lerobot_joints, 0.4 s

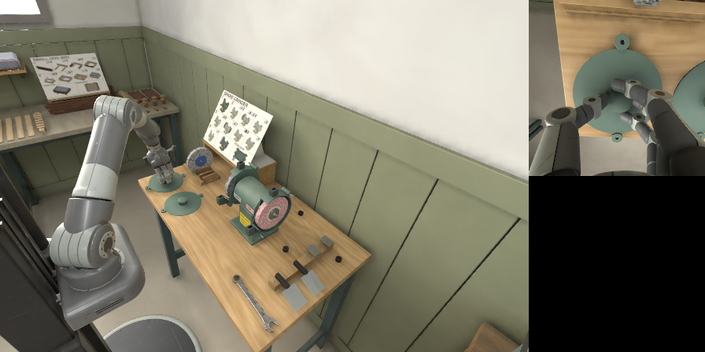R joints -50 47 11 83 -33 57 142, 440 534 37, 11 -1 -99, 2 -100 1, 37, tips 0 -25 174, 30 -1 174, 0 35 179, -30 16 174. Torso joints 759. Base. Camera 125 -645 882, 52 62 -58, 79 -61 5
{"j1.pos": -49.9, "j2.pos": 47.3, "j3.pos": 10.7, "j4.pos": 82.5, "j5.pos": -33.3, "j6.pos": 57.0, "j7.pos": 142.2, "grip.pos": 25, "thumb_x.pos": 0.0, "thumb_y.pos": -25.4, "thumb_z.pos": 174.3, "index_x.pos": 30.3, "index_y.pos": -0.9, "index_z.pos": 174.3, "middle_x.pos": 0.0, "middle_y.pos": 35.3, "middle_z.pos": 179.4, "ring_x.pos": -30.3, "ring_y.pos": 16.4, "ring_z.pos": 174.3, "t1.pos": 759.3, "forward.pos": 0.0, "left.pos": 0.0, "turn_left.pos": 0.0}

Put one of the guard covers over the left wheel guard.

{"j1.pos": -49.8, "j2.pos": 43.0, "j3.pos": 11.7, "j4.pos": 80.4, "j5.pos": -37.0, "j6.pos": 74.0, "j7.pos": 125.7, "grip.pos": 15, "thumb_x.pos": 0.0, "thumb_y.pos": -3.9, "thumb_z.pos": 165.6, "index_x.pos": 30.3, "index_y.pos": -1.9, "index_z.pos": 175.3, "middle_x.pos": 0.0, "middle_y.pos": 2.3, "middle_z.pos": 169.4, "ring_x.pos": -30.3, "ring_y.pos": 14.4, "ring_z.pos": 174.3, "t1.pos": 759.4, "forward.pos": 0.0, "left.pos": 0.0, "turn_left.pos": 0.0}
